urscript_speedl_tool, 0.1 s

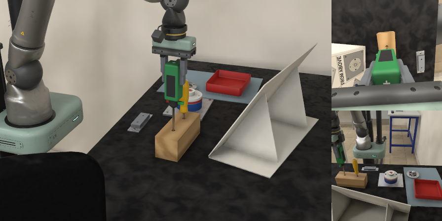R 21 483 1199, 0 100 -1, -91 0 41, 42. Camera 1441, 0 44 90, 100 0 0

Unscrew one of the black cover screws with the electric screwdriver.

speedl(in_tool([-0.028, 0.013, -0.203, 0.00, 0.00, 0.00]), a=5)
rq_move(181)
